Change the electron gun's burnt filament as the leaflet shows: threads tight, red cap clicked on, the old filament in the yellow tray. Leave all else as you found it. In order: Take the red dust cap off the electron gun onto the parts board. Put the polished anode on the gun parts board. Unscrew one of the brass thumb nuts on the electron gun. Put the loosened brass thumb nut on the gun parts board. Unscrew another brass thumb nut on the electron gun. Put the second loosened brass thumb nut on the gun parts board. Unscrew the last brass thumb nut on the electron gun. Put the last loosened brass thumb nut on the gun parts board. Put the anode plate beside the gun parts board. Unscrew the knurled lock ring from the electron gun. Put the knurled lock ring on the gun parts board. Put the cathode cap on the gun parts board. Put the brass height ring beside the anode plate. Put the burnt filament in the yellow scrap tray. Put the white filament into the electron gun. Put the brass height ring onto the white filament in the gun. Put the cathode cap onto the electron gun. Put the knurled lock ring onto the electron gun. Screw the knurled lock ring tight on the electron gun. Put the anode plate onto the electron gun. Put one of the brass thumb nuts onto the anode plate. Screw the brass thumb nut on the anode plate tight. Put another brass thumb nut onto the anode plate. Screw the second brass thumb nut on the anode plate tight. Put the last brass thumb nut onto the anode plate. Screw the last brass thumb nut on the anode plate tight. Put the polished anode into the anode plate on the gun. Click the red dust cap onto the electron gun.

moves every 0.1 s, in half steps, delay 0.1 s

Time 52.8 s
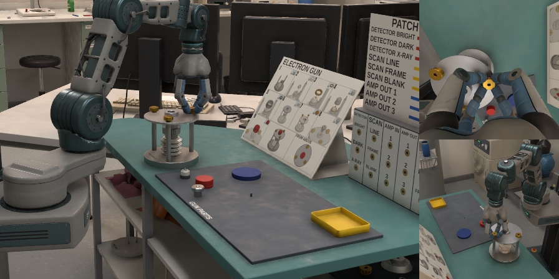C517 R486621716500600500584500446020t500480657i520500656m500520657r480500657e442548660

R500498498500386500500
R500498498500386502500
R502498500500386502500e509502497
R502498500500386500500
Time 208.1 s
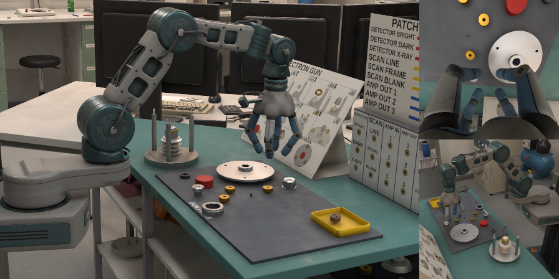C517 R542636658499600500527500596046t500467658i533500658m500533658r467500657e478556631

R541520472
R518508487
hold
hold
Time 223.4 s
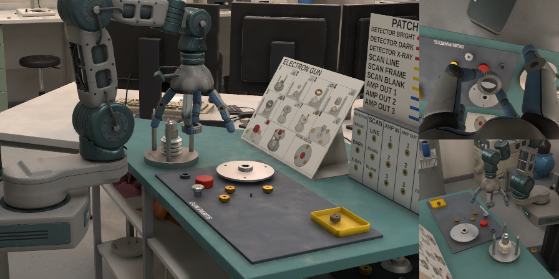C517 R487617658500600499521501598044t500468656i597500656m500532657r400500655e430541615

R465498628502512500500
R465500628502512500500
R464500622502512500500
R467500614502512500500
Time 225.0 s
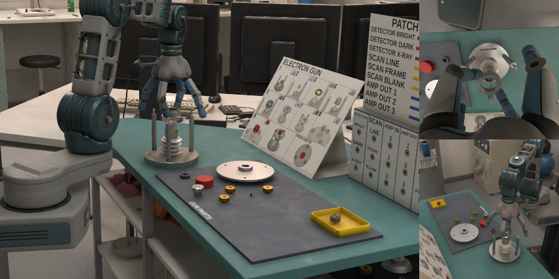C517 R472623709500600500540500592044t500468656i597500656m500532657r403500656e436543648

R500530498
R500520500
R500512500
R500508500
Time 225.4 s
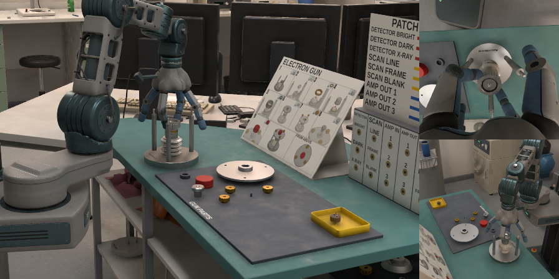C517 R472631709500600500540500592044t500468656i597500656m500532657r403500656e437544650

R500508498
hold
R500502500
hold
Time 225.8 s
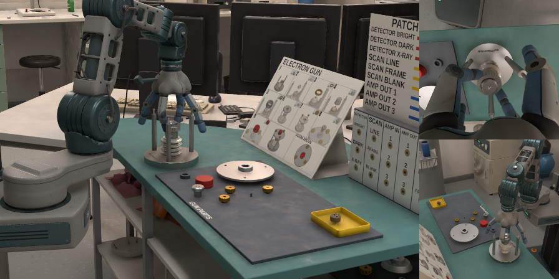C517 R472633709500600500540500592044t500468656i597500656m500532657r403500656e437544650

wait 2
R500502500
R500504500
R500506498
R500506498
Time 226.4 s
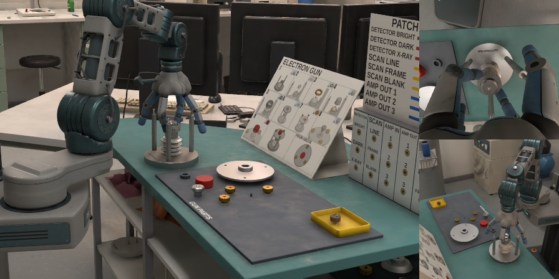C517 R472633709500600500540500592044t500468656i597500656m500532657r403500656e437544650

R500504500500506500500
R500502500500514502500
R500502500500528502500
R500502500500540500500
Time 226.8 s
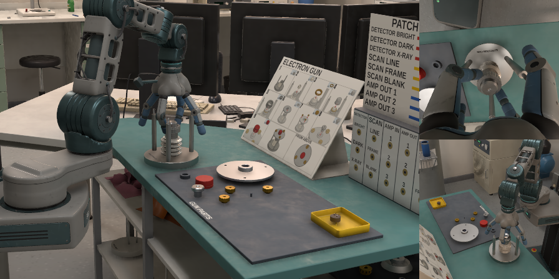C517 R472634709500600500544500590044t500468656i597500656m500532657r403500656e437544651

R500502500500544500500
R500502500500542500500
R500502500500526500500
R500502500500510500500
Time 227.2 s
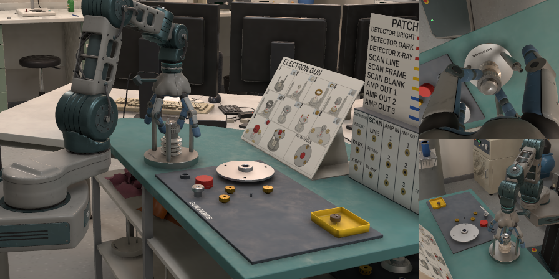C517 R472634709500600500568500573044t500468656i597500656m500532657r403500656e436544651

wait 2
Rt500507498m500488496
R500502500500498500500t500501500m500501500
R500502500500494500500t500498500m500502500
R500502500500488500500t500496500m500504500
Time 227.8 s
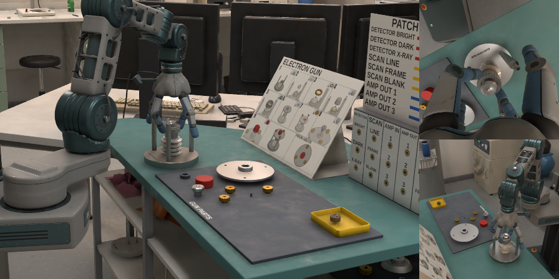C517 R472634709500600500571500570046t500468656i597500656m500532657r403500656e436544651

R500502500500476500500t500489500i508500496m500511500r492500496
R498500498500470500500t500474500i515500492m500524500r483500490
R493500491500478500500t500467500i520500488m500532500r482500489
R489500482t500465500i517500489m500536500r483500488
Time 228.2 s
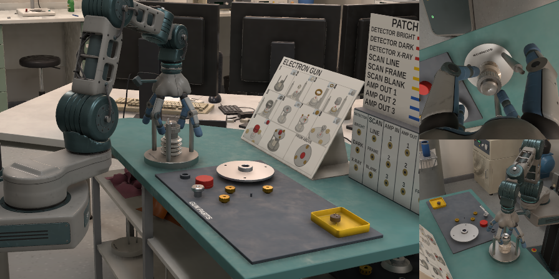C517 R472634709500600500560500580068t500456657i603500653m500543657r397500653e437544651

R485500477i514500490m500526500r487500491
R483500477t500488500i509500493r491500493
R485500479
R485500479i503500497r498500498
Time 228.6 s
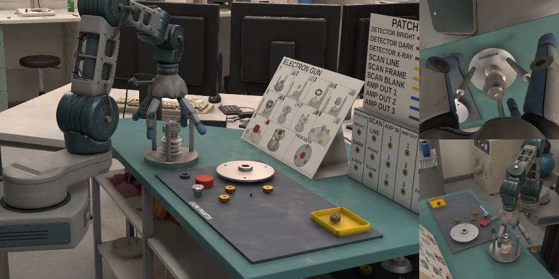C517 R469634705500600501557500582136t500422657i621500641m500577658r378500640e434543647

R485500477
R483500477e480494485
R483500477
R487498480
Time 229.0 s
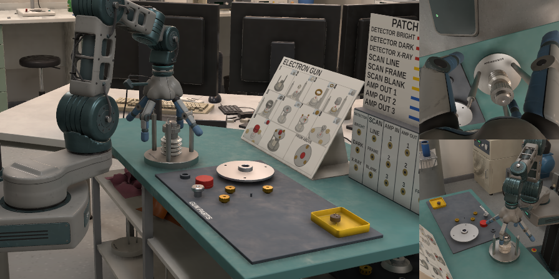C517 R466634700500600501557500582139t500420657i624500638m500579658r376500638e431541643

R500500478
R510500475m500494501
R515498470m500490502
R511498467m500488503
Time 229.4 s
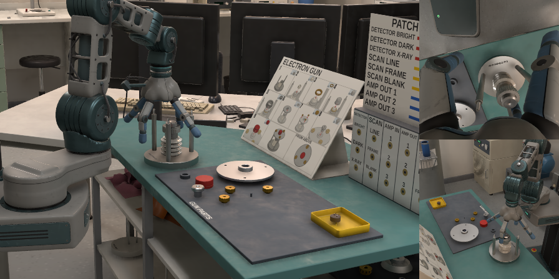C517 R466634696500600501557499582149t500420657i624500638m500588655r376500638e430541640

R503500468m500486503
R497500471m500485503
R490500472m500484503
R486500473m500485503
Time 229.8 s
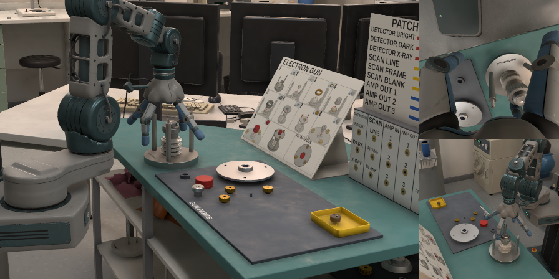C517 R468634690500600501558499581145t500420657i624500638m500585656r376500638e429541635

R479500478m500488502
R476502484m500493501
R475500490m500501500
R475500494m500508499
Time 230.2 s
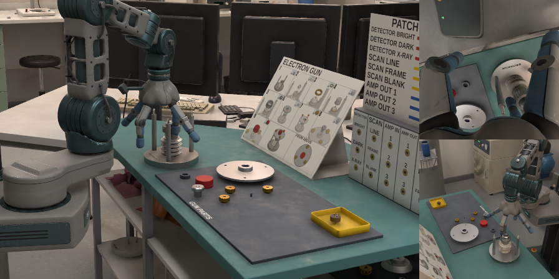C517 R464635686500600501557499582131t500420657i624500638m500570659r376500638e426540631

R474500500m500509499
R473500506m500507499
R472500512m500505499
R473500518m500506498
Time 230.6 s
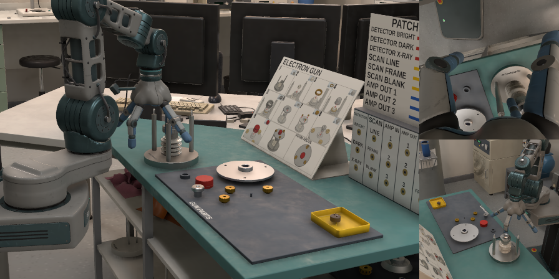C517 R459635685500600500558500582136t500420657i624500638m500575658r376500638e423540629

R478500523m500506498
R484498526m500507498
R490498527
R495500530m500509498
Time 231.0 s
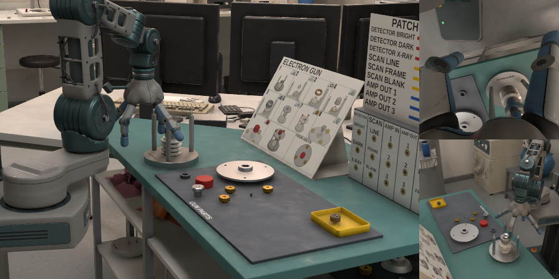C517 R454635689500600500557500582136t500420657i624500638m500575658r376500638e422540631

R501500529m500510498
R508500528m500511498
R516500525
R521500520m500509498
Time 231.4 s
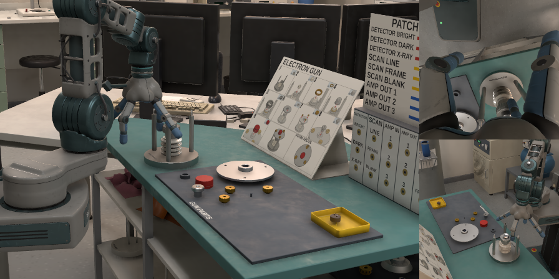C517 R453635695500600500557500582139t500420657i624500638m500578658r376500638e423540636

R526500514
R531500509m500505499
R534500504
R533500497m500499500
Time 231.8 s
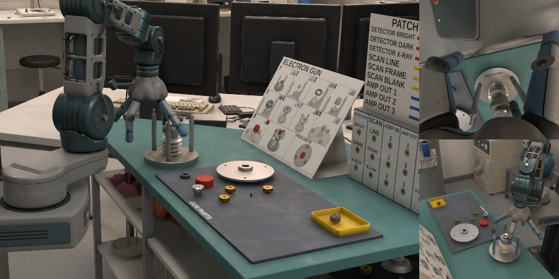C517 R457635699500600500556500583146t500420657i624500638m500586656r376500638e426541640

R532500491m500497501
R531500485m500494501
R530500479m500492502
R525500474m500490502
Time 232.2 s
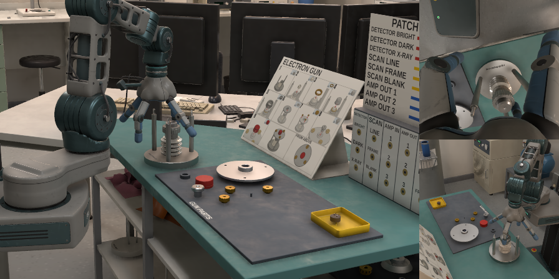C517 R463635698500600500556500583149t500420657i624500638m500589655r376500638e429541641

R519500471m500488503
R513500468m500486503
R506500466m500485504
R497500467m500484504
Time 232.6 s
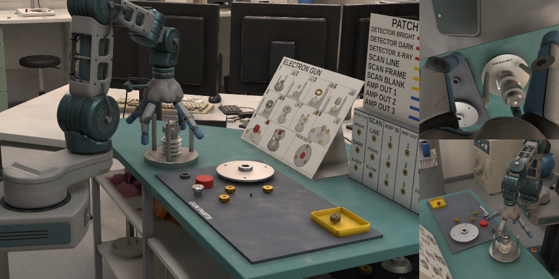C517 R467635693500600501557499582148t500420657i624500638m500587655r376500638e430541638

R491500470m500484503
R486500473m500485503
R481500479
R477500482m500494501
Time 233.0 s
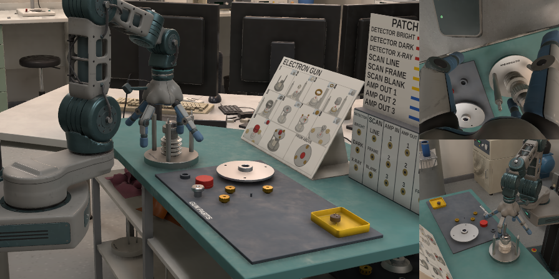C517 R467635687500600501558499581135t500420657i624500638m500575658r376500638e428540633

R476500488m500502499
R475500494m500508498
R472500499m500509498
R471500505m500507499
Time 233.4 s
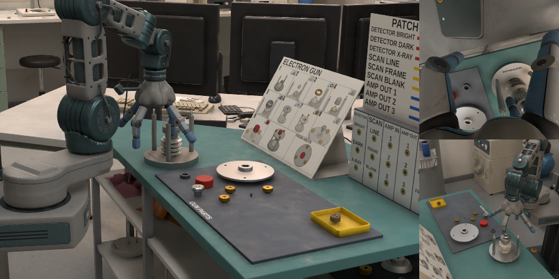C517 R461635685500600500557500582133t500420657i624500638m500572659r376500638e425540630

R472500512m500506499
R475500518m500506499
R480500521m500506499
R484500526m500507499
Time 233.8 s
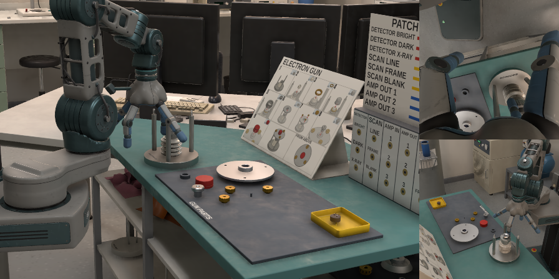C517 R456635687500600500557500582136t500420657i624500638m500576658r376500638e422540629

R489500529m500508498
R495500530m500509498
R503500529m500510498
R510500526500500500500m500510498
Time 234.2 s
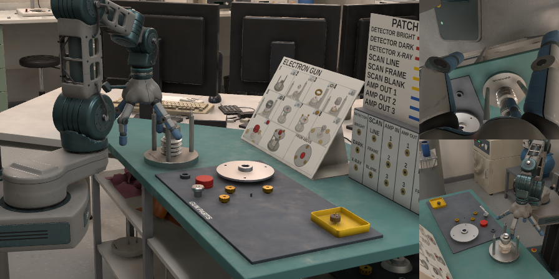C517 R452635692500600500557500582136t500420657i624500638m500576658r376500638e423540633

R517500523m500510498
R521500520
R526500514
R531500509
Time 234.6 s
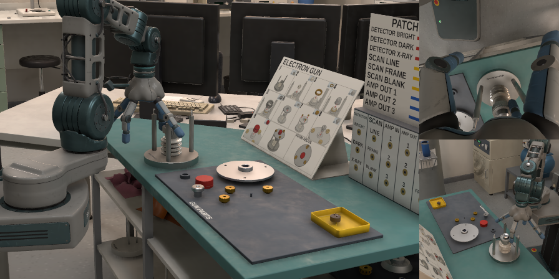C517 R454635697500600500556501583142t500420657i624500638m500581657r376500638e425541638

R534500504
R533500497m500500499
R532500491m500497500
R531500487m500494501
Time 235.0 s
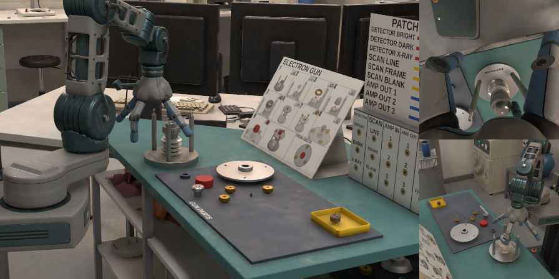C517 R460635699500600500556500583149t500420657i624500638m500588655r376500638e428541641

R522500487m500492502
Rm500490503
Rm500488503
Rm500487503
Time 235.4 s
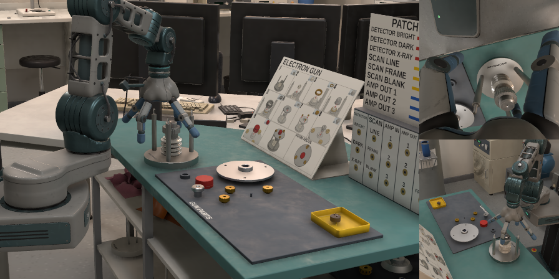C517 R464635698500600500556500583149t500420657i624500638m500588655r376500638e430541641

Rm500486503
R504500490m500485503
R511500482m500484504
R517500472m500482504
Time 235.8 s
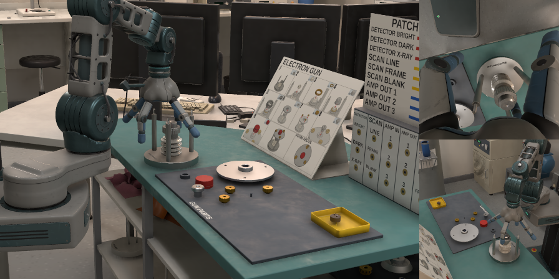C517 R465635698500600500556500583147t500420657i624500638m500586655r376500638e430541641

R516500466m500481504
R508500465m500480504
R500500465m500480503
R491502468m500481503
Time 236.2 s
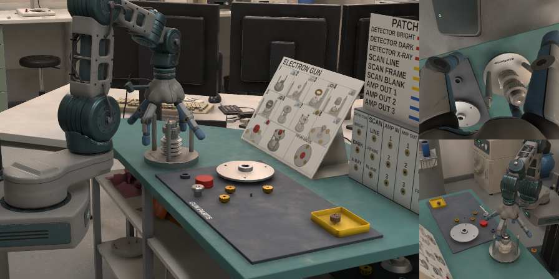C517 R468635692500600501558499582143t500420657i624500638m500582657r376500638e430541638

R486502473m500484502
R482502477
R481500481m500496500
R478500484m500504500
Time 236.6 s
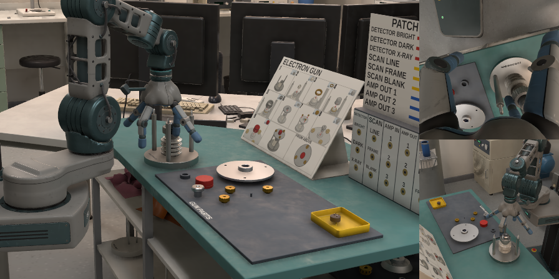C517 R465635687500600500557500582126t500420657i624500638m500565659r376500638e428540633

R475500490m500512498
R474500496m500513498
R474500500m500510498
R475500506m500507499
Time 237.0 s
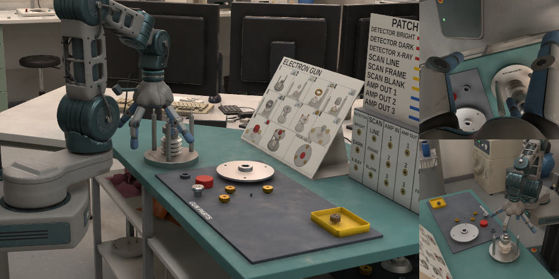C517 R460635685500600500557500582135t500420657i624500638m500574658r376500638e425540630

R474500512m500506499
R475500518m500506499
R480500523m500506499
R486500526m500507499
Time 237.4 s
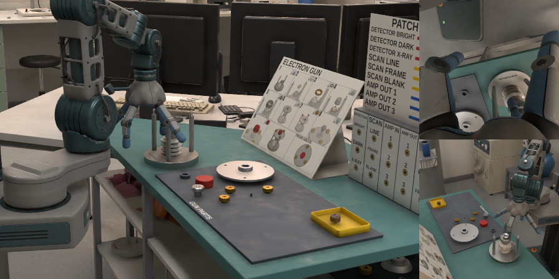C517 R455635687500600500557500582137t500420657i624500638m500576658r376500638e423540630

R489500529
R495500530m500509498
R503500531m500510498
R510500526
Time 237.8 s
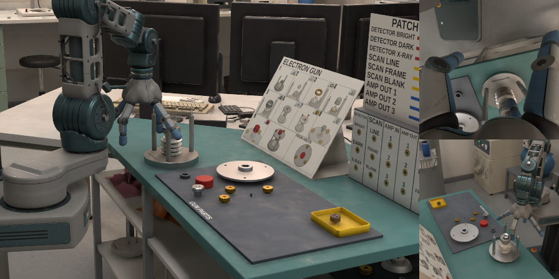C517 R452635693500600500557501582137t500420657i624500638m500577658r376500638e423540634

R517500523m500509498
R521500520
R526500514m500507498
R531500509
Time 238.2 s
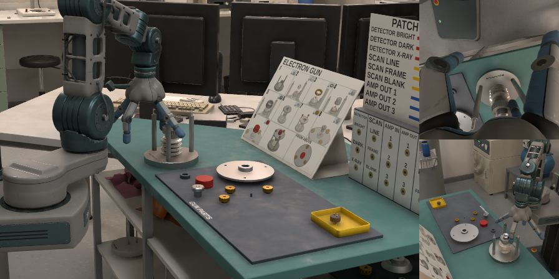C517 R455635698500600500556500583143t500420657i624500638m500582657r376500638e425541639

R532500503m500503499
R533500497m500500499
R532500491m500497500
R531500485m500495501
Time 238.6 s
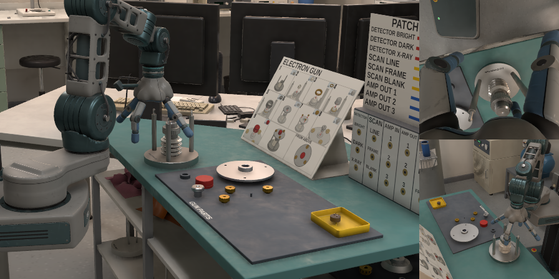C517 R461635699500600500556500583149t500420657i624500638m500588655r376500638e428541641

R530500479m500492502
R524500476m500490503
R519500471m500488503
R513500468m500486503
